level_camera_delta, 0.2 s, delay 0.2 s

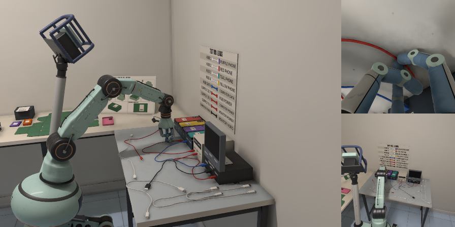R -40 705 1705, 0 100 1, 90 0 43, 13, tips 0 27 99, 8 3 138, -8 3 138. Base. Camera 710, -1 30 95, 100 2 0

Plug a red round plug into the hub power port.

R500476500500500500501t500500500i500500501m500500501 B500500500
